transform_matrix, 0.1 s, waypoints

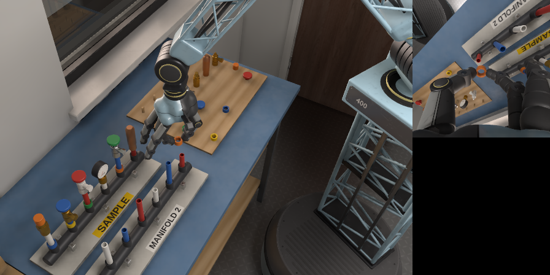R 592 -338 209, -1 1 -100, 97 -25 -1, 19, tips 0 -22 176, 30 99 175, 0 20 177, -30 95 176. Base. Camera 1024 362 1154, -40 -52 -75, -81 59 2
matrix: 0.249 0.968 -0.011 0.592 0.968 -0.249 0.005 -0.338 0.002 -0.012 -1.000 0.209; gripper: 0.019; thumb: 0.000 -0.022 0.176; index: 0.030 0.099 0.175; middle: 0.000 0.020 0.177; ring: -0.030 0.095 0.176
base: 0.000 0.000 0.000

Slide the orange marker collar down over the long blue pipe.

matrix: 0.303 0.953 -0.011 0.644 0.953 -0.303 0.006 -0.308 0.003 -0.012 -1.000 0.214; gripper: 0.004; thumb: 0.000 -0.013 0.172; middle: 0.000 0.007 0.172
base: 0.000 0.000 -0.001
